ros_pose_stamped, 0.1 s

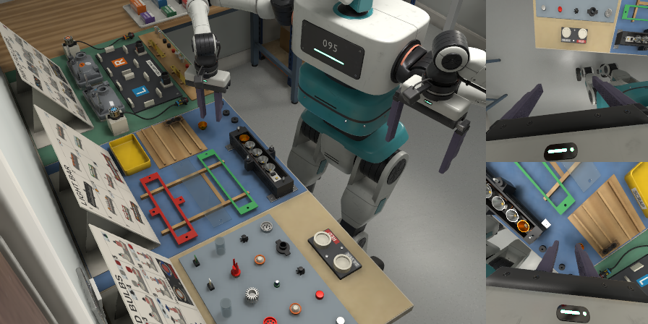R 327 -298 912, 0 0 -100, 46 -89 0, 42. L 241 339 1143, 0 0 -100, 0 -100 0, 128. Base. Camera 1039 650 1908, -46 -52 -72, -73 68 -2
right_pose: {position: {x: 0.3274, y: -0.2980, z: 0.9117}, orientation: {x: -0.972, y: -0.235, z: 0.000, w: 0.001}}
right_gripper: {position: 0.0421}
left_pose: {position: {x: 0.2409, y: 0.3391, z: 1.1426}, orientation: {x: 1.000, y: 0.000, z: 0.001, w: 0.001}}
left_gripper: {position: 0.1280}
base: {forward: 0.0000, left: 0.0000, turn_left: 0.000}

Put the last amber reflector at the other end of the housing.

right_pose: {position: {x: 0.3269, y: -0.3410, z: 0.8916}, orientation: {x: -0.985, y: -0.174, z: 0.000, w: 0.002}}
left_pose: {position: {x: 0.2409, y: 0.3389, z: 1.1427}, orientation: {x: 1.000, y: 0.000, z: 0.001, w: 0.000}}
base: {forward: 0.0001, left: 0.0000, turn_left: 0.000}
